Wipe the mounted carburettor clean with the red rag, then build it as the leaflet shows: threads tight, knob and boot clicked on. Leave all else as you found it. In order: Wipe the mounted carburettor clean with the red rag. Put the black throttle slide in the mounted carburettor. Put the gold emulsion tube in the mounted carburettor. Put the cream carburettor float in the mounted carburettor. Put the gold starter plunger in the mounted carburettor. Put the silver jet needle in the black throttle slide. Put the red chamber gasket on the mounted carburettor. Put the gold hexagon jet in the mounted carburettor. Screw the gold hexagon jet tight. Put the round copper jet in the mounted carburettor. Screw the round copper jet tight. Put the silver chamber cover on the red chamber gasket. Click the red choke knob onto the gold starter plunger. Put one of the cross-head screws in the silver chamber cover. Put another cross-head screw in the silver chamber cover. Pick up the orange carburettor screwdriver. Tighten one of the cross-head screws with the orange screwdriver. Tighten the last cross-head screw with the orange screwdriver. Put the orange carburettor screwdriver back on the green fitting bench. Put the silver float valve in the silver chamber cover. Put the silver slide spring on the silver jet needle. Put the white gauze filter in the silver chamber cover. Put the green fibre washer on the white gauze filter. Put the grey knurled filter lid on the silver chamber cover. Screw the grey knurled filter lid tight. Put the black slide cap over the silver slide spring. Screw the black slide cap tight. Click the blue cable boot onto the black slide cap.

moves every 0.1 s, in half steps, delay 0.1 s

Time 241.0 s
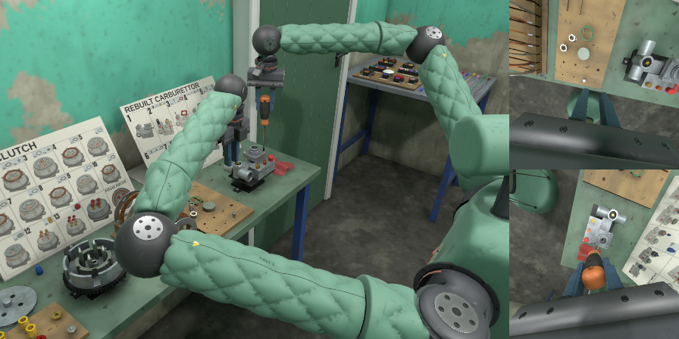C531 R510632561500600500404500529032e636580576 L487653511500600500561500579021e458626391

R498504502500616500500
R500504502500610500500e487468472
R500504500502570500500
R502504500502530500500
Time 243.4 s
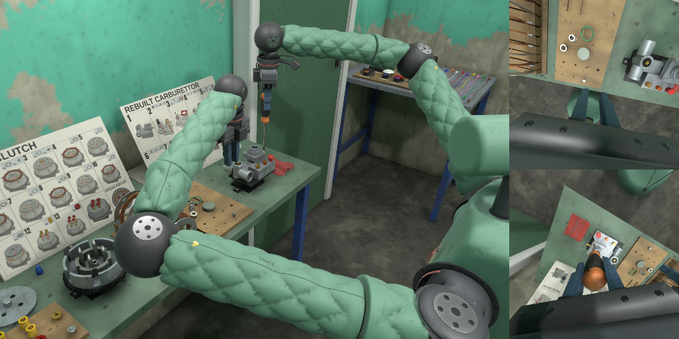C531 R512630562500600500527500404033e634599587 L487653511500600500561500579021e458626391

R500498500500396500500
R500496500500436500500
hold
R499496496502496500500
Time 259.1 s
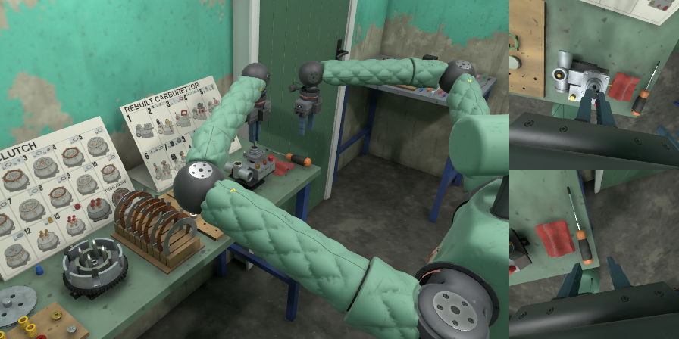C531 R549667593500600500562500579046e676612594 L503660561500600500561500579011e475627439

L502508498
L502508498
L502508498
L502508498
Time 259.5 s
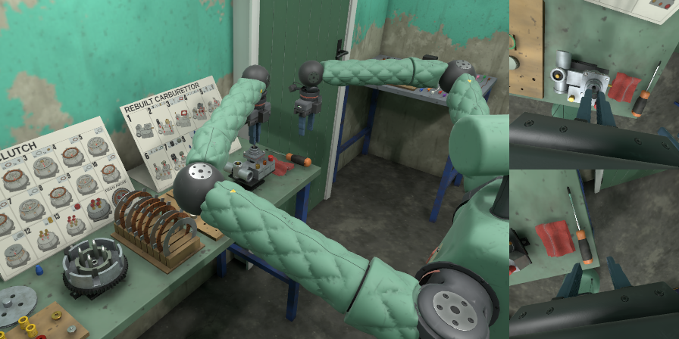C531 R549667593500600500562500579046e676612594 L503663561500600500561500579011e475628439

L501508496
L501508496
L499508496
L500508498
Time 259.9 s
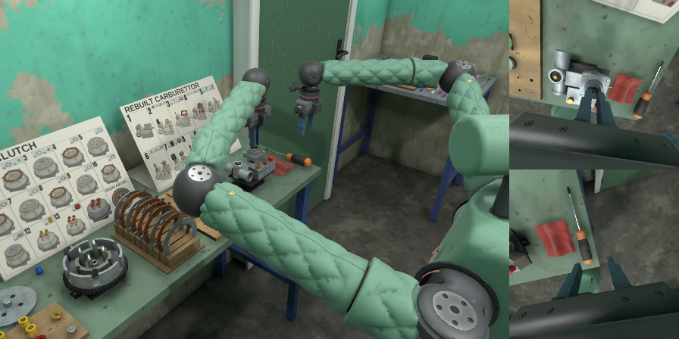C531 R549667593500600500562500579046e676612594 L503665561500600500561500579011e474630439

hold
hold
L501496496
hold
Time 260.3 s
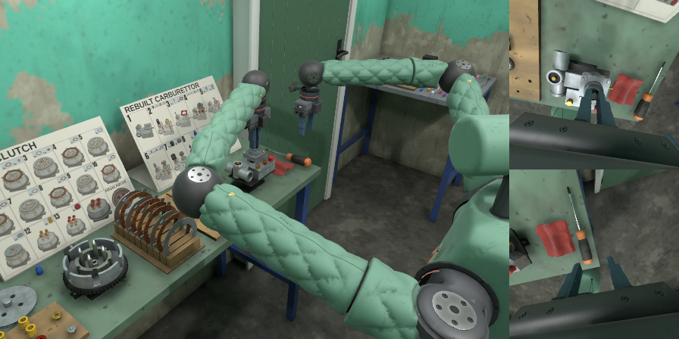C531 R549667593500600500562500579046e676612594 L503666561500600500561500579011e474630439

hold
hold
L502496498
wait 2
L502498498500500500510
L502498498500500500508
hold
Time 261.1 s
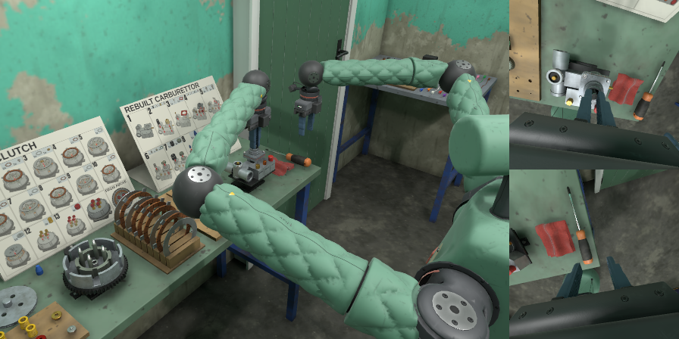C531 R549667593500600500562500579046e676612594 L503666561500600500561500579013e474630439

hold
hold
hold
L499484496
L497472494
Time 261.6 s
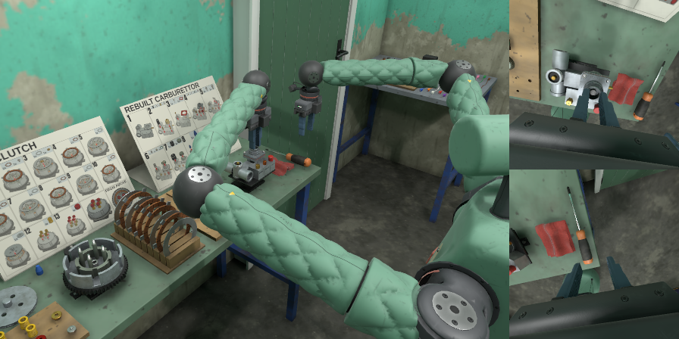C531 R549667593500600500562500579046e676612594 L503666561500600500561500579019e474630439

L487470482
L474474466
L456492447
L441514433502500500508
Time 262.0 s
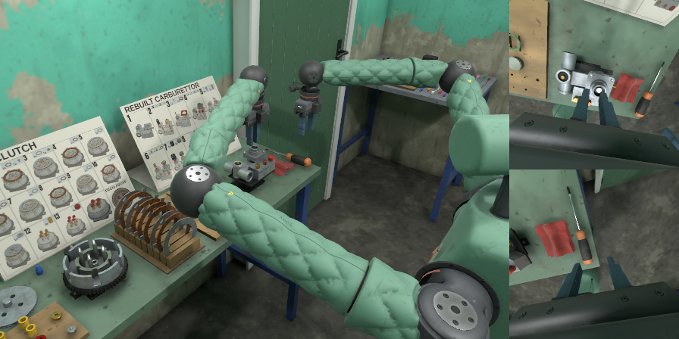C531 R549667593500600500562500579046e676612594 L499661556500600500561500579019e471628433

L434526426e462524434
L436526426
L438526428
L438528426
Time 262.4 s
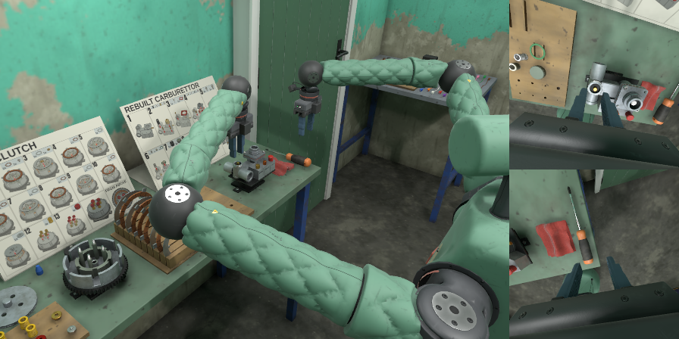C531 R549667593500600500562500579046e676612594 L485667541500600501561499579027e463633415

L436526426
L436524426
L434526424
L438526428
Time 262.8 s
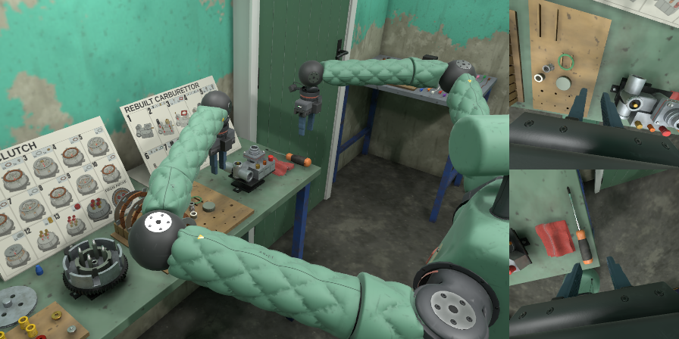C531 R549667593500600500562500579046e676612594 L472673526500600501561499579027e457638398

L436526426e485522438
L443524433e490514441
L454526447e492516457
L471524464e495522483
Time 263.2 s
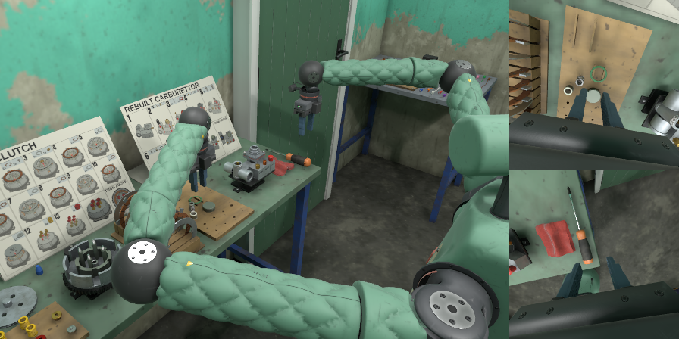C531 R549667593500600500562500579046e677613594 L459679511500600501561499579027e454641384

L487514482
hold
hold
hold
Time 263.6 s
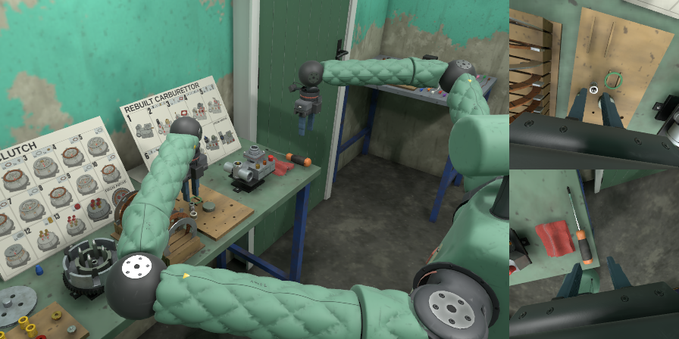C531 R549667593500600500562500579046e676612595 L456682508500600501561499579027e454642382

L499514496
L499530496
L500534498
L502528498
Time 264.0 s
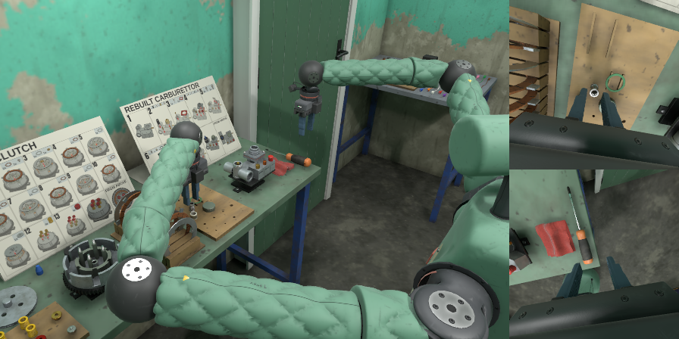C531 R549667593500600500562500579046e676612595 L456687508500600501561499579027e454645381

L502516498
hold
hold
L501496496500500500474
hold
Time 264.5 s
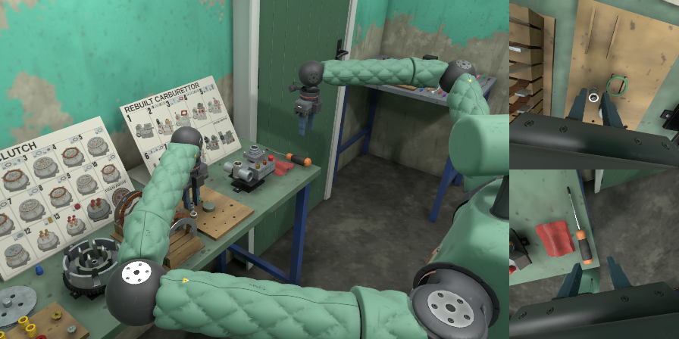C531 R549667593500600500562500579046e676612595 L456690508500600500561500579027e454646381

hold
L500496498
hold
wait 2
L500490498
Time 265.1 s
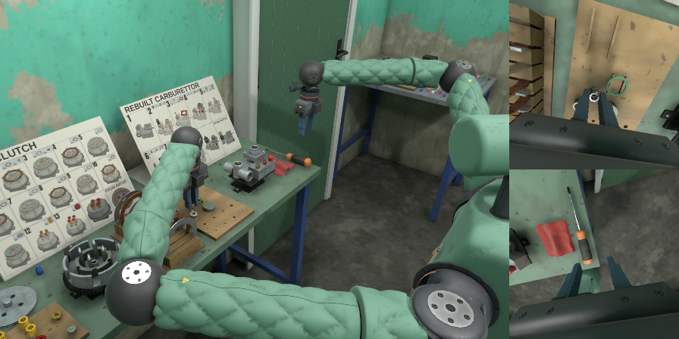C531 R549667593500600500562500579046e676612595 L456690508500600500561500579017e454646381

L502480500
L512464508
L522452520
L542450543
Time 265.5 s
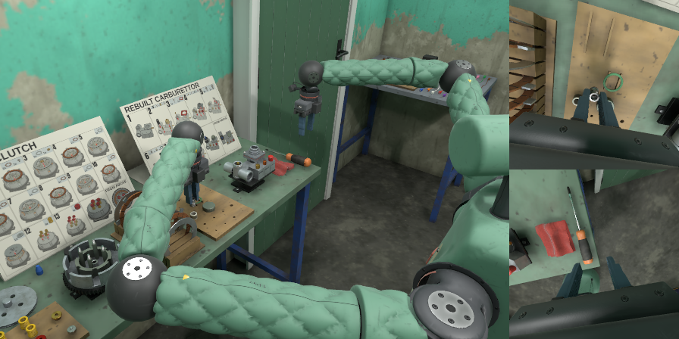C531 R549667593500600500562500579046e677612595 L458683510500600500561500579017e454643384

L559454561
L567456569e518478592
L567456571e522474592
R499496496 L567458571
